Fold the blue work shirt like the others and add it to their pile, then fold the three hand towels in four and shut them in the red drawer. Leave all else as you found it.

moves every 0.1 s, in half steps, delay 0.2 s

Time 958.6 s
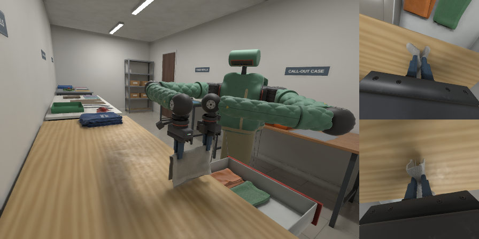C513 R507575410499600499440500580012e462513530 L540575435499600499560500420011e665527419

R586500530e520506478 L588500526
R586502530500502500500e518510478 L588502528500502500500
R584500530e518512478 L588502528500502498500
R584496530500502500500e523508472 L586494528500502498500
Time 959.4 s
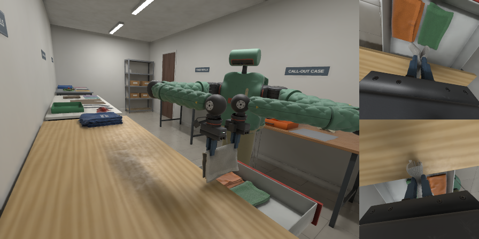C513 R542575422499600500442500582012e466513524 L576575446499600499558500419011e699527421

R574524525500502498500e527522470 L574524523502502498500
R570536523 L570536521
R566542520500502500500 L569542519500502498500
R566554520500502500500 L569552519500502498500
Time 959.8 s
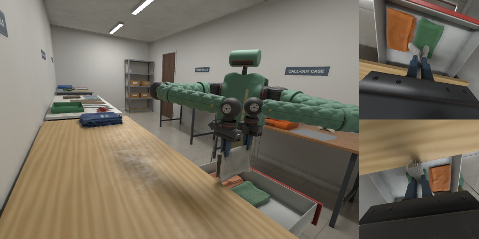C513 R559579427499600500443500582012e472515518 L593579451499600500557500418011e716529425

R563554518500502500500 L563554516
R551556513 L553558513502502500500
R541560508502500500500e533536473 L543560508
R528546505 L528546505502502502500e530516519
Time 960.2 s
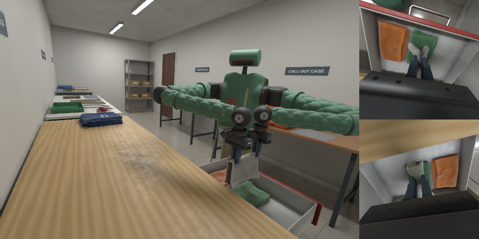C513 R572588431500600500444500583012e478521512 L606588454500600500556500417011e731533431

R516528504 L516530504e517508512
R506512503 L506510503e508502505
L502502502e502502500
hold
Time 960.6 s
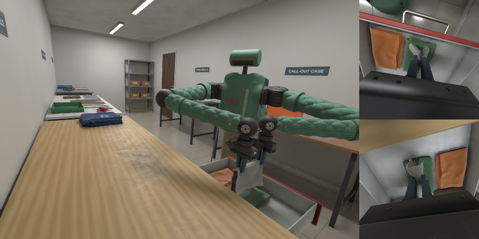C513 R580599432499600501445498583012e482525509 L614599455499600502555502416011e739536435

hold
hold
hold
R498496504 L498498504
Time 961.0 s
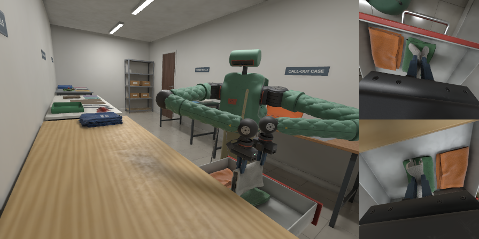C513 R580600432499600501445499583012e482526508 L615600454499600501555502416011e739536435

R496496504 L495498506
hold
L498496504500500500500
R500498504
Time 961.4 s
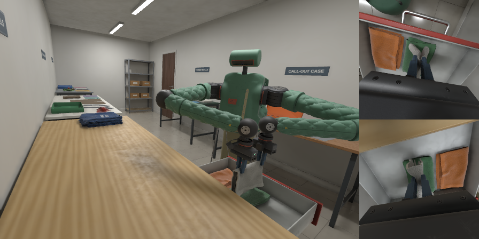C513 R580600432499600501445499583012e482526509 L615600455499600501555502417011e739536435

hold
hold
hold
hold
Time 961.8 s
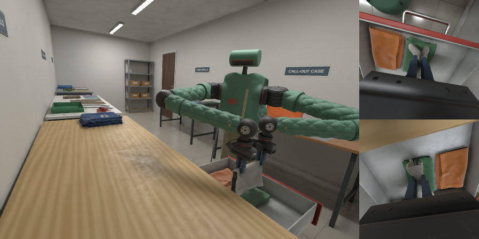C513 R580600432499600501445499583012e482526509 L614600455499600502555502417011e739536435

hold
hold
R500496502
hold
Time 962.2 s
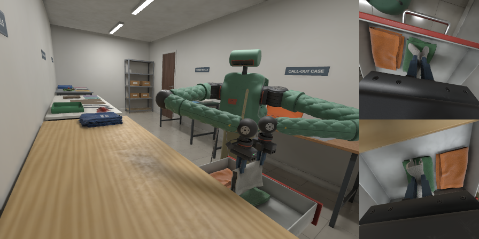C513 R580600432499600501445499583012e482526509 L614600455499600502555502417011e739536435

hold
hold
hold
R500504502500500502500 L500504502
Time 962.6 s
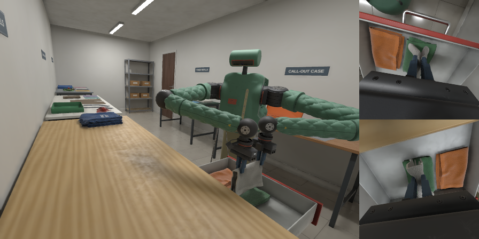C513 R580600432499600501445499583012e482526509 L614600455499600502555502417011e739536435

R500512500502500502500 L502512500502500502500
R502524496504500502500 L504524496504500502500
R505532494504500502500 L505534494504500502500
R507536491506500505500 L507536491506500505500
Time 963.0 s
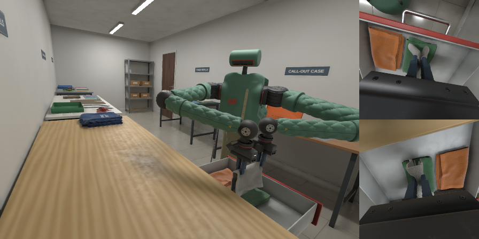C513 R580603432498600502444497583012e483527508 L615602454498600502555503417011e739537436

R511534485508500505500 L511534487507500507500
R516526477508500505500 L516526479508500505500
R519516472506500505500 L521516474508500505500
R521508468504500504500 L523508468506500505500
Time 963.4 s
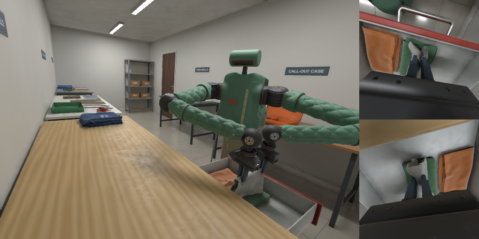C513 R582610428495600508445491583012e488531504 L617610451495600507555508417011e743540438

R524504464502500504500 L525504464504500502500
R524502464502500504500 L524502464504502502500
R526500462502500502500 L526500462504500502500
R525500464502500502500e557506469 L525500464504500502500e517488510
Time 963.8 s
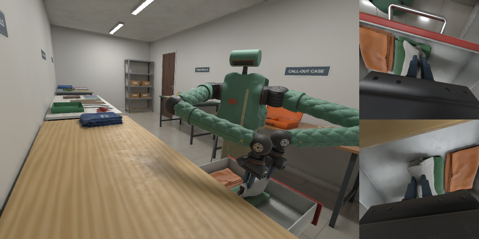C513 R587613421492599511445487583012e497533498 L622613444493599511555513417010e749539442

R525500464502500502500e559508469 L525500464
R525502464502500502500e559510471 L525502464502500502500
R525506466e559516473 L525508466504500502500
R521512468e557520475 L523514468
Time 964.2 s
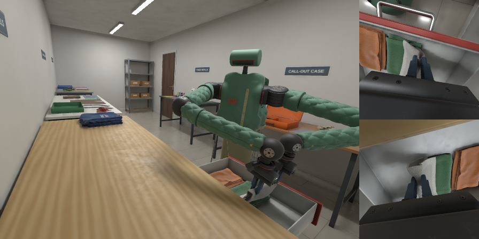C513 R593614413491599513446484582012e507533493 L627614435491599513554516418010e754536445

R519520470500500500500e554518479 L521518470
R519526472e558524477 L519526472
R519526472 L519528472
R519528472 L519530474
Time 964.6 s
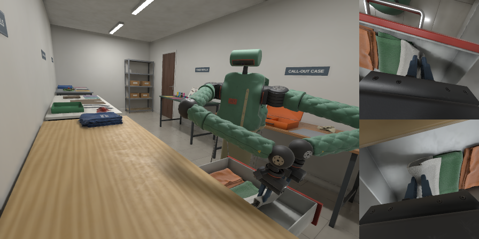C513 R597618405490598514446483582012e516535488 L632618428490598514554517418010e757536447

R519530472 L519530474498500500500
R521532474496498498500 L518530476
R518534476494500497500 L519532474496500498500
R516532475494500497500 L516532475496500498500
